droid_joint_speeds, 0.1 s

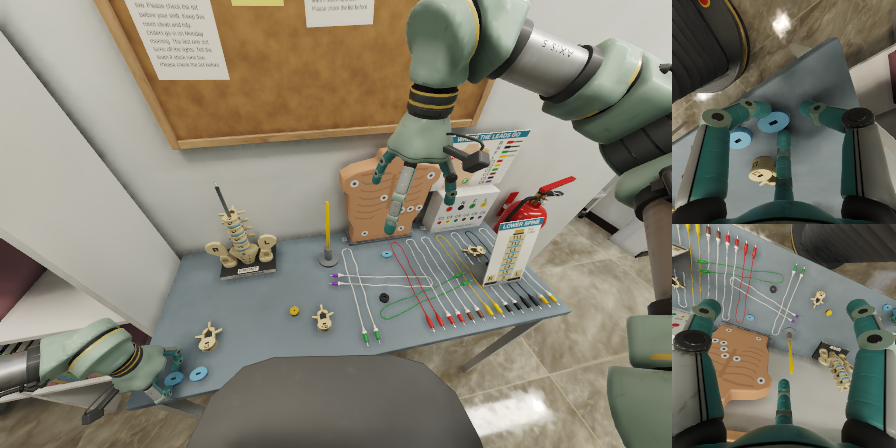R joints 110 32 -79 105 -118 135 117, 433 -132 1220, 0 0 -100, 0 100 0, 142, tips 0 -82 147, 71 41 147, -71 41 147. L joints 33 84 -78 123 -141 67 127, 253 426 797, 0 0 -100, -13 99 0, 38, tips 0 29 145, 22 -13 144, -23 -13 144. Torso joints 430. Base. Camera 108 1 1470, 72 -1 -69, -2 -100 0

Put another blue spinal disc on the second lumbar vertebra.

[0.00, 0.00, 0.00, 0.00, 0.00, 0.00, 0.00, 0.00, 0.000, 0.000, 0.000, 0.000, 0.000, 0.000, 0.000, 0.000, 0.000, 0.00, 0.00, 0.01, -0.03, 0.02, -0.01, -0.03, 0.63, 0.000, 0.000, 0.000, 0.000, 0.000, 0.000, 0.000, 0.000, 0.000, 0.000, 0.000, 0.000, 0.00]
